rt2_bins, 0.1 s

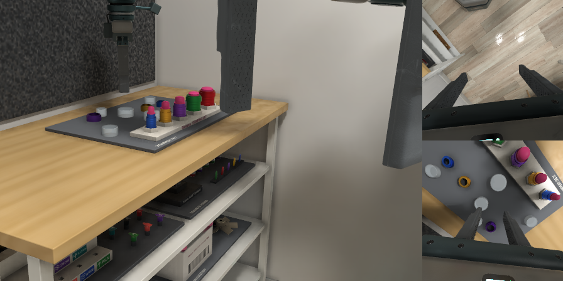R 374 -780 100, -1 1 -100, 47 88 0, 53. L 716 115 266, 0 0 -100, 0 100 0, 128. Base. Camera 951 310 341, -60 -74 -30, -79 62 3

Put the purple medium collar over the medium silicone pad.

0 139 123 121 128 128 148 149 128 128 128 128 128 128 0 128 128 128
